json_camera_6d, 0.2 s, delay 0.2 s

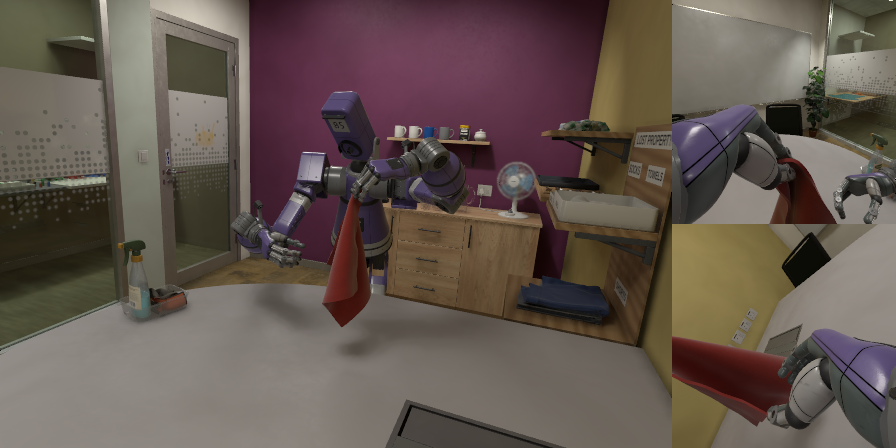R -110 77 1195, 97 22 -2, -11 43 -90, 39, tips 14 20 124, 21 74 125, 4 74 126, -13 75 121. L 55 -85 1064, -66 65 37, 60 17 78, 0, tips 15 -39 124, 22 -52 126, 4 -51 127, -12 -47 122. Base. Camera 617, 4 -97 -22
{"right": {"position": [-0.110, 0.077, 1.195], "rotation": [0.192, -0.875, -0.445, -0.114, 0.430, -0.895], "gripper": 0.039, "thumb": [0.014, 0.020, 0.124], "index": [0.021, 0.074, 0.125], "middle": [0.004, 0.074, 0.126], "ring": [-0.013, 0.075, 0.121]}, "left": {"position": [0.055, -0.085, 1.064], "rotation": [-0.443, -0.740, 0.506, 0.604, 0.171, 0.779], "gripper": 0.000, "thumb": [0.015, -0.039, 0.124], "index": [0.022, -0.052, 0.126], "middle": [0.004, -0.051, 0.127], "ring": [-0.012, -0.047, 0.122]}, "base": [0.000, 0.000, 0.000]}

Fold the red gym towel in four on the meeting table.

{"right": {"position": [-0.110, 0.077, 1.195], "rotation": [0.190, -0.875, -0.446, -0.113, 0.432, -0.895], "gripper": 0.039, "thumb": [0.015, 0.019, 0.124], "index": [0.021, 0.074, 0.125], "middle": [0.004, 0.074, 0.126], "ring": [-0.013, 0.075, 0.121]}, "left": {"position": [0.055, -0.085, 1.064], "rotation": [-0.445, -0.739, 0.506, 0.602, 0.171, 0.780], "gripper": 0.000, "thumb": [0.021, -0.079, 0.101], "index": [0.018, -0.025, 0.112], "middle": [0.005, -0.036, 0.118], "ring": [-0.012, -0.047, 0.122]}, "base": [0.000, 0.000, 0.000]}
